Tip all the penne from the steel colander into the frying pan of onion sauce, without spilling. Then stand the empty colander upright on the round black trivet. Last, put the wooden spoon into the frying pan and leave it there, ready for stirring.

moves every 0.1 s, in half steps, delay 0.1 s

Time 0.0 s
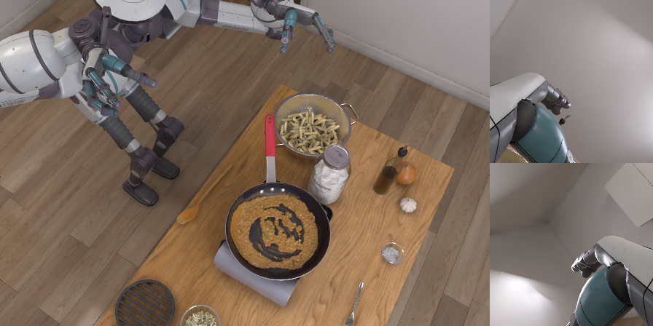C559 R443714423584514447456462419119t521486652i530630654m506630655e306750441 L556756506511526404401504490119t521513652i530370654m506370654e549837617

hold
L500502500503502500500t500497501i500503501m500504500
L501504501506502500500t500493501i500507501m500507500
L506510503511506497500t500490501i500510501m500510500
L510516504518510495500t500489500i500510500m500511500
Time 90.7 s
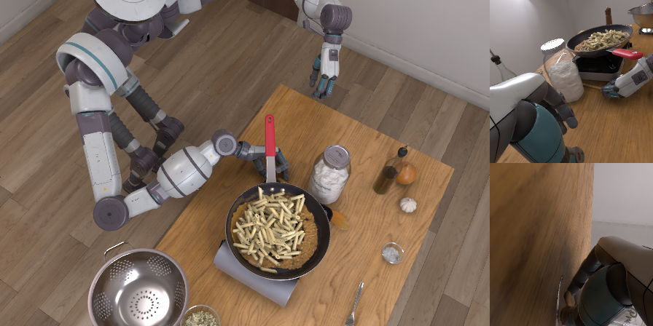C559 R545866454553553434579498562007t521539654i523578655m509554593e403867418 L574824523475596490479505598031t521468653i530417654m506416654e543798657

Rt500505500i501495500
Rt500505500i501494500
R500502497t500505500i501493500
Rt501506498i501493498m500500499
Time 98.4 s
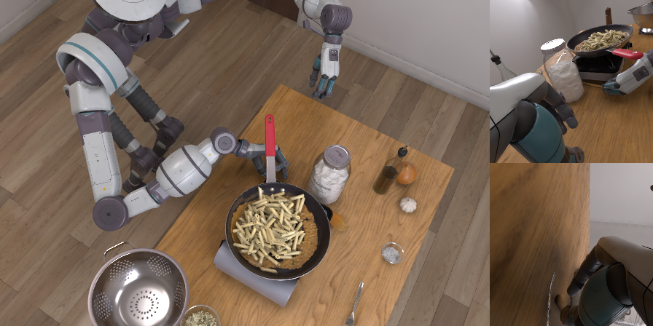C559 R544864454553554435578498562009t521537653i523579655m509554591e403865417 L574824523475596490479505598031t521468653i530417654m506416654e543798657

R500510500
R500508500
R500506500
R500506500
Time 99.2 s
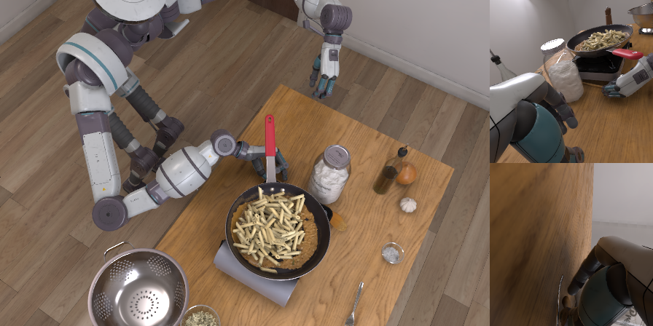C559 R544866454553554435578498562011t521536653i523580655m509554593e402867418 L574824523475596490479505598031t521468653i530417654m506416654e543798657

R500506500
R500500500
hold
hold
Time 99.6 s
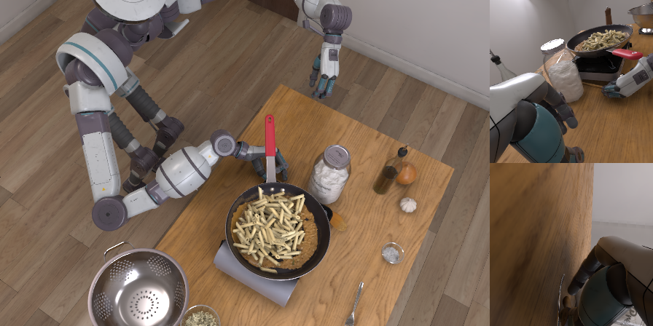C559 R544866454553554435578498562011t521536653i523580655m509554593e401867418 L574824523475596490479505598031t521468653i530417654m506416654e543798657

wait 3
Rt500502500i500497500
Rt500504500i500495500
hold
Rt500503501i501494500
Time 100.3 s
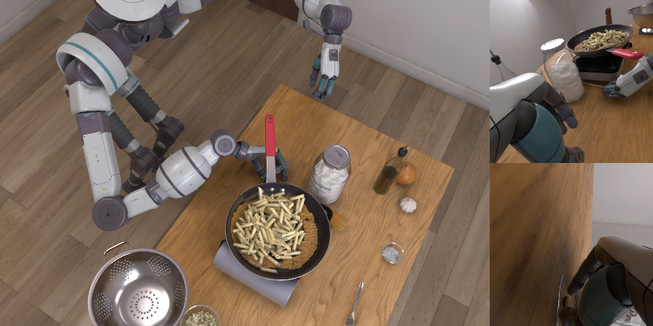C559 R544866454553554435578498562008t521538653i523578655m509554593e402867418 L574824523475596490479505598031t521468653i530417654m506416654e543798657

Rt500503501i501494500
Rt500504500i501494500
Rt500506500i501493500
Rt500506499i501492499
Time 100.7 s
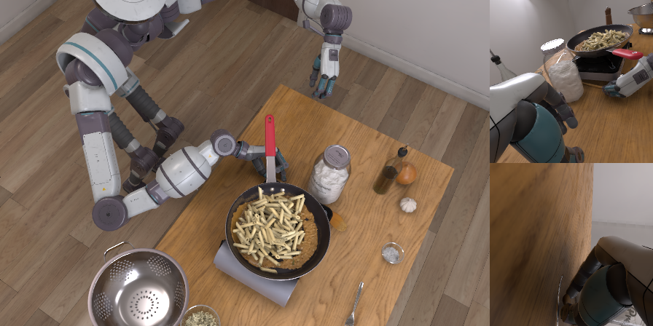C559 R544866454553554435578498562002t521542654i524574656m509554593e402867418 L574824523475596490479505598031t521468653i530417654m506416654e543798657

Rt501503499i501494498m500500499
Rt501506498i501492497m500500496
hold
Rt501508498i501491498m500500496
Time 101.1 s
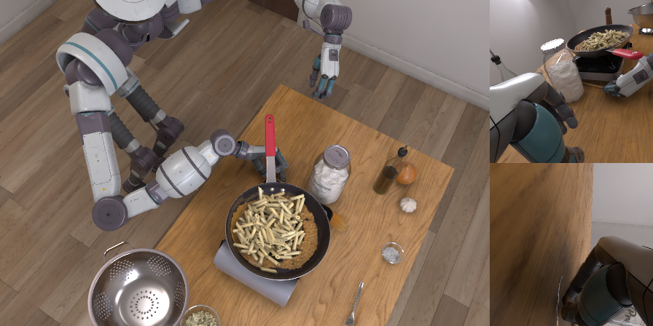C559 R544866454553554435578498562000t521543654i524571656m509554591e402867418 L574824523475596490479505598031t521468653i530417654m506416654e543798657

Rm500500496
hold
Rm500500496
hold
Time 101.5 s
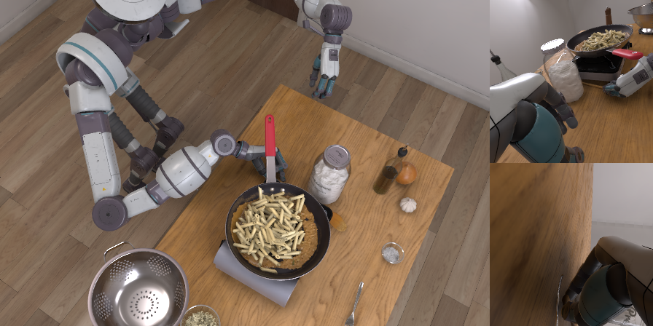C559 R544866454553554435578498562000t520543653i524571656m509554586e402867418 L574824523475596490479505598031t521468653i530417654m506416654e543798657

R497504500t502507498m500500496
R497504503501500499500
R495502506504500496500
R492502509504500496500
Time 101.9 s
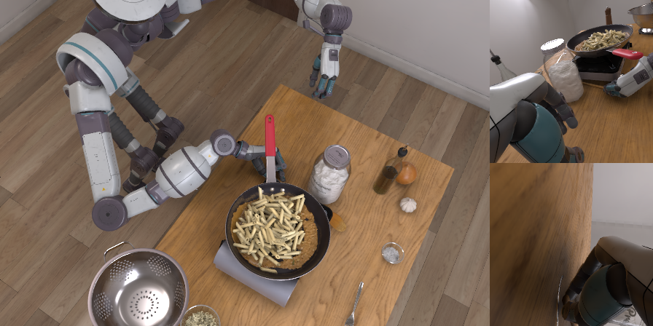C559 R544866454554554435578497562000t520544653i524571656m509554582e401867418 L574824523475596490479505598031t521468653i530417654m506416654e543798657

R493504510504500496500
R495502511504500496500
R498502514504500496500t504507498m500501499
R499502516
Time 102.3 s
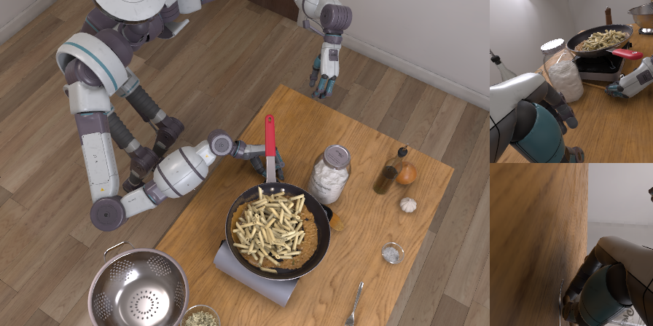C559 R542866456555554436578493562000t519544653i524570656m509554581e399869419 L574824523475596490479505598031t521468653i530417654m506416654e543798657

R502502516
R503502517
R505502515
R505502515
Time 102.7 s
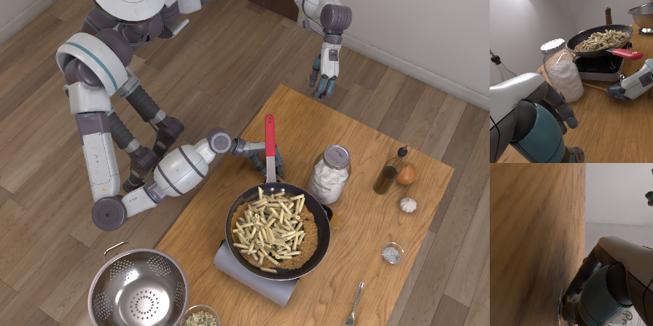C559 R542866459556554437578491562000t520543653i524570656m509555580e400871420 L574824523475596490479505598031t521468653i530417654m506416654e543798657

R503502514
R505502515
R505502515
R503502517
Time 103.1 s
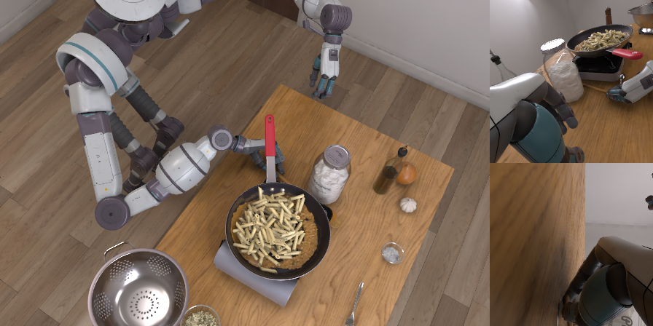C559 R543866462556554437578491562000t520543653i524570656m509555580e402872421 L574824523475596490479505598031t521468653i530417654m506416654e543798657

R502502516
R502502516
R502502516
R502502516
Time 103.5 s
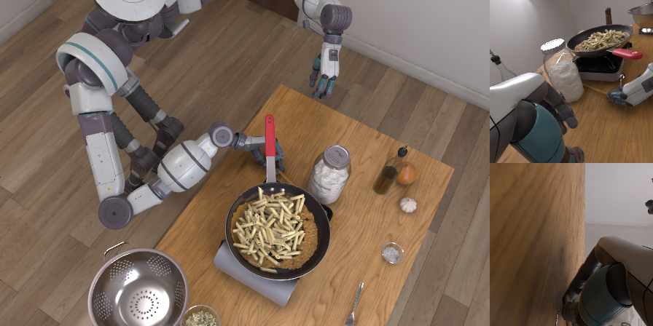C559 R543866465556554437578491562000t520543653i524570656m509555580e404873423 L574824523475596490479505598031t521468653i530417654m506416654e543798657

R500502514
R500502511
R500502508
R500502506
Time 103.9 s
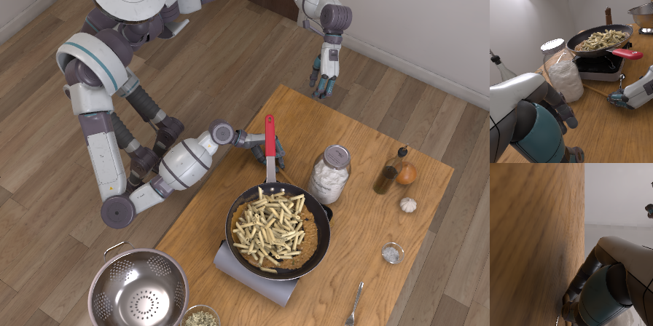C559 R544866468556554437578491562000t521544653i524570656m509555580e406874424 L574824523475596490479505598031t521468653i530417654m506416654e543798657

hold
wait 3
R500502503
R497502506
R496502507
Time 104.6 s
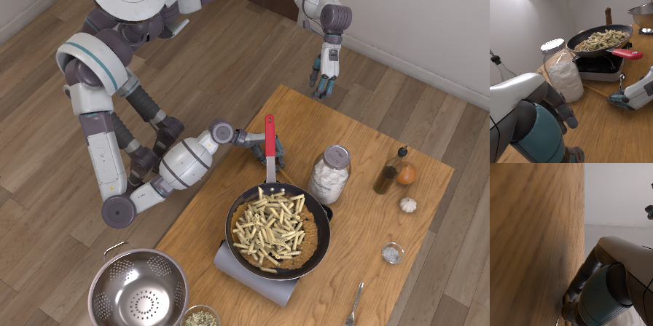C559 R543866468556554437578491562000t521544653i524570656m509555580e406874424 L574824523475596490479505598031t521468653i530417654m506416654e543798657

R496502510
R495502511
R492502514
R492502514
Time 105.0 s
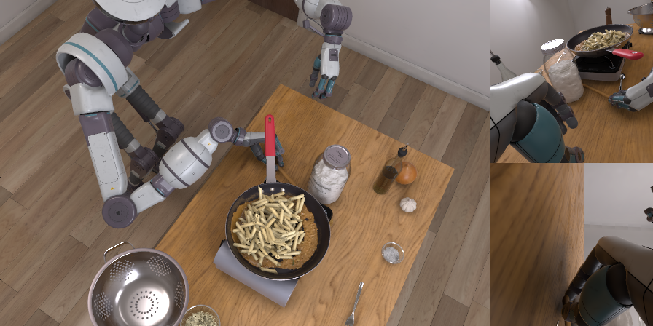C559 R543866470556553437578491562000t520544653i524570656m509555580e406875424 L574824523475596490479505598031t521468653i530417654m506416654e543798657

R493502516
R493502516
R492504514
R490502513t504505499
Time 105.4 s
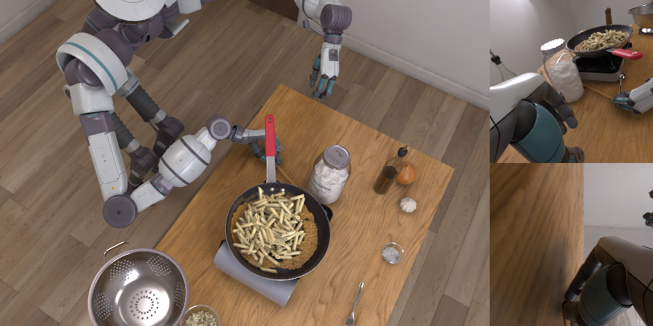C559 R541866472556553437578491562000t520546652i525566655m509555580e407876425 L574824523475596490479505598031t521468653i530417654m506416654e542798657

R492500512t500504500
R490500513t499502500
R490502513i500499499m500500502
R490502513i500498499m500500503
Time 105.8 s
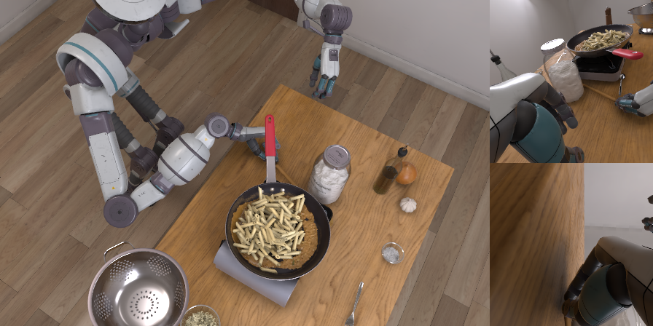C559 R539866475556554437578491562000t522548653i525565655m509555580e407877426 L574824523475596490479505598031t521468653i530417654m506416654e543798657

R490502513t500503499
R504500496
hold
hold
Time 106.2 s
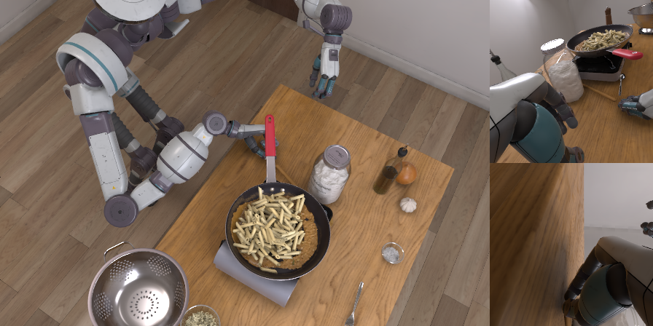C559 R538866477556554437578491562000t521549652i525566654m509555583e407878427 L574824523475596490479505598031t521468653i530417654m506416654e543798657

hold
hold
R499498499t501500500i500498500m500499501
R500496497t500495500i499505500m500499504
R500490497t500489501i498512500m500500507
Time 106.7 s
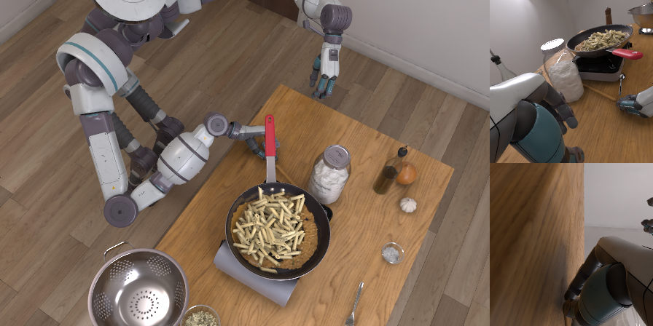C559 R539866476556554437578491562000t521548652i525566655m509554584e407877426 L574824523475596490479505598031t521468653i530417654m506416654e543798657

R500488497t500488501i498515500m500501508
R500488494m500500506
R503490491m500500502
R507494487i500501500m500500501
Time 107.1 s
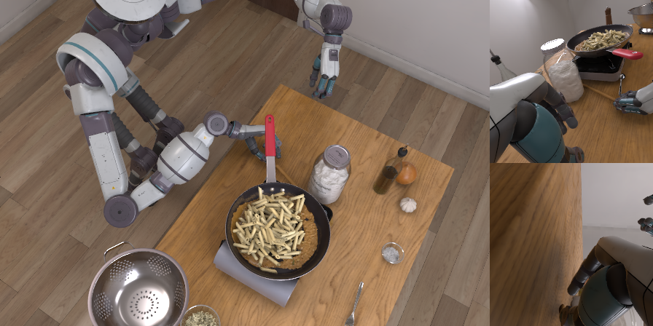C559 R539864475556554437578491562011t521536653i523580655m509554593e407876426 L574824523475596490479505598031t521468653i530417654m506416654e543798657

R508496486
R509498484
R509500484
R511500483
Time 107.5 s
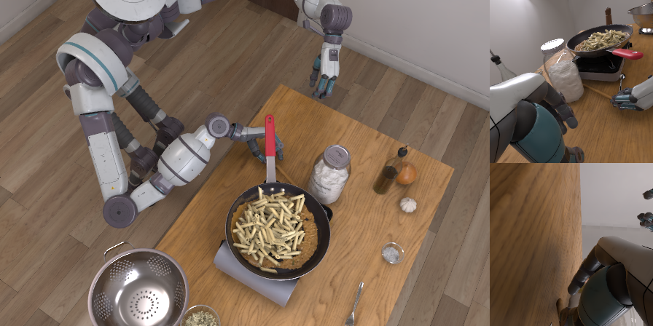C559 R540863472556554437578491562012t521535653i523581655m509555593e407875425 L574824523475596490479505598031t521468653i530417654m506416654e543798657

R511500483
R509500484
R508500486
R505500489
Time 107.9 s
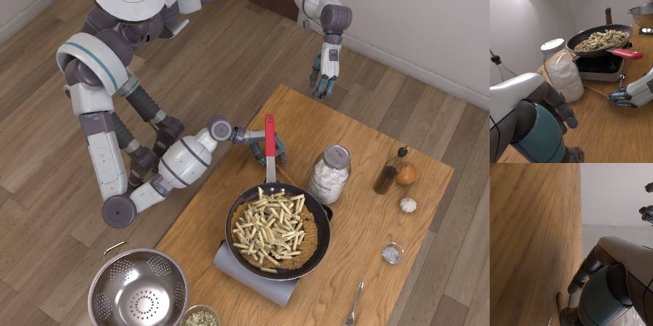C559 R543863468556554437578491562012t521535653i523581655m509555593e407874424 L574824523475596490479505598031t521468653i530417654m506416654e543798657

R504500493
R503500497
hold
hold
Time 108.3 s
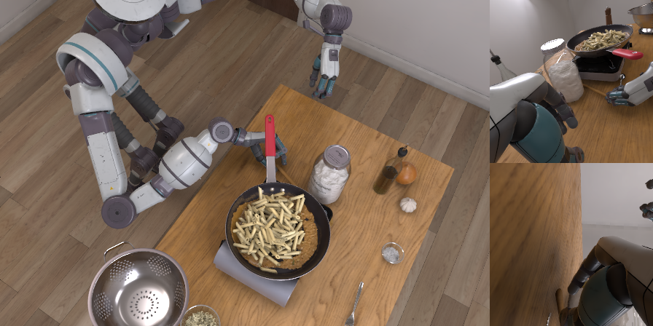C559 R543863467556554437578491562012t521535653i523581655m509555593e407873423 L574824523475596490479505598031t521468653i530417654m506416654e543798657

hold
R500502500
R500504500
R500508500
R500510500
R501510499
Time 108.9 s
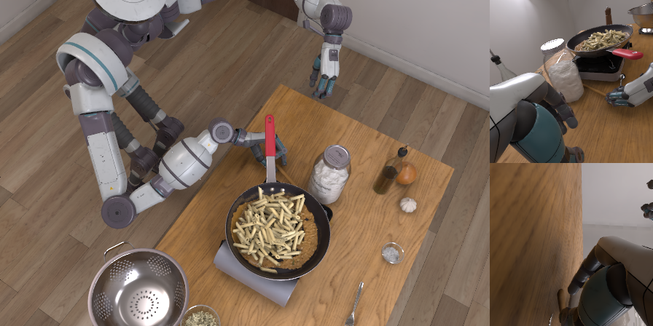C559 R543864467556554437578491562012t521535653i523581655m509555593e406874424 L574824523475596490479505598031t521468653i530417654m506416654e543798657

R503508500
R506506503
R507504507
R510502507500502500500
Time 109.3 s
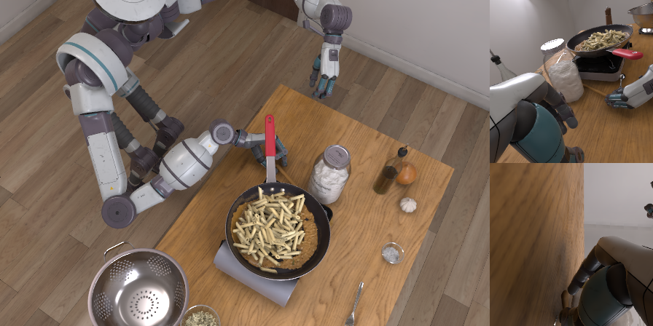C559 R544866467556554437578491562012t521535653i523581655m509555593e406875424 L574824523475596490479505598031t521468653i530417654m506416654e543798657

R510500507
R510500507500502500500
R510500507500504500500
R510500507
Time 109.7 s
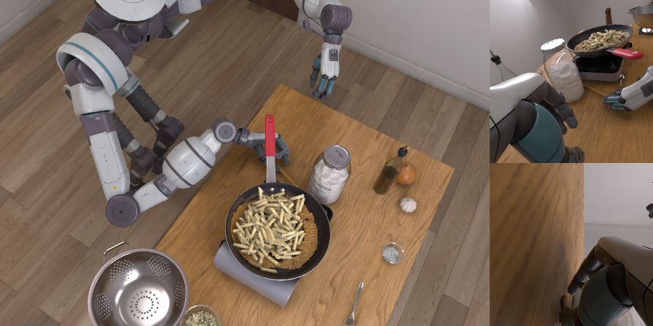C559 R546866469555554436579491561012t521535653i523581655m509555593e409875426 L574824523475596490479505598031t521468653i530417654m506416654e543798657

R510500510500502500500
R509500508500502500500
R510500507500502500500
R512500508500504500500t501502499
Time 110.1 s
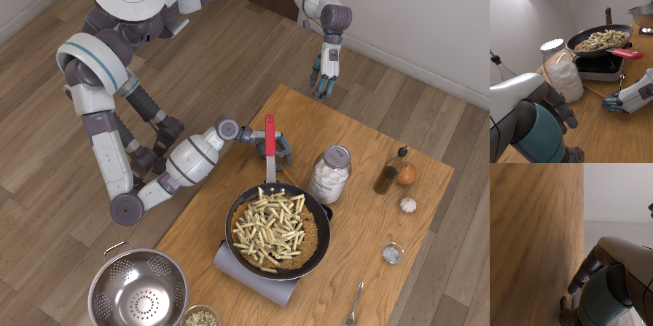C559 R548866470554554435580491559013t521534654i523581655m509555593e412877428 L574824523475596490479505598031t521468653i530417654m506416654e543798657

R512500508
R510502510500502500500t501503499
R510502507500502500500
R510502507500504500500t501503500
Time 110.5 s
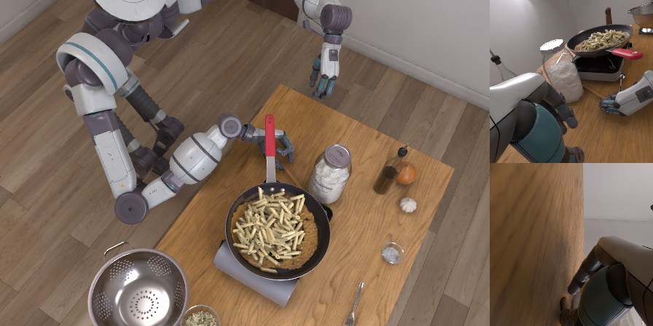C559 R550866472552554434581491557013t521534653i523581655m509555593e415877430 L574824523475596490479505598031t521468653i530417654m506416654e543798657

R512500508
R512500508500502500500
R511500505500502500500t502504500
R511502505
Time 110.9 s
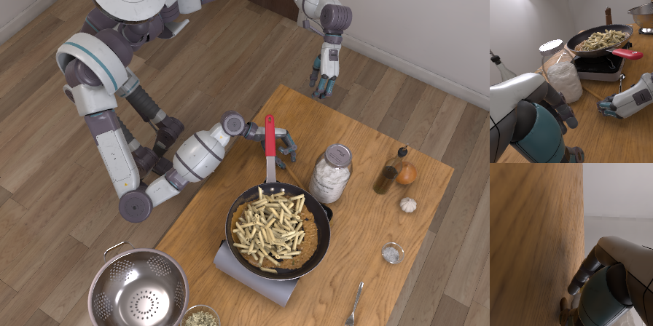C559 R552866473551554433583492556013t521534653i523581655m509555593e419878432 L574824523475596490479505598031t521468653i530417654m506416654e543798657

R513500507500502500500t502504499e514498505
R513500507500504500500t502504499e516500507
R513502507e514502508
R510502507501502499500e510504510
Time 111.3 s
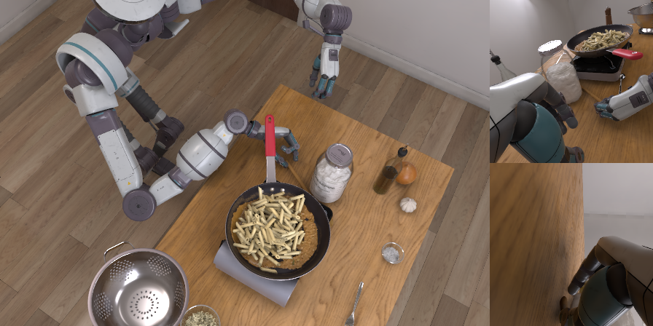C559 R554866474549554432584492554012t521535653i523581655m509555593e422878433 L574824523475596490479505598031t521468653i530417654m506416654e543798657

R509500505e509502508
R506500505500502500500t503504499e507502504
hold
R501502501
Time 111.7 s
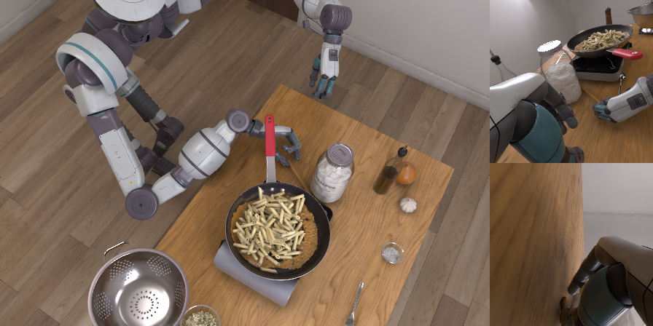C559 R556866475549554431584491553012t521535653i523581655m509555593e424878435 L574824523475596490479505598031t521468653i530417654m506416654e543798657

hold
Rt502503500
R499500499t500499500i500497500
R496502493i500496500
R493502490t500498500i501496500
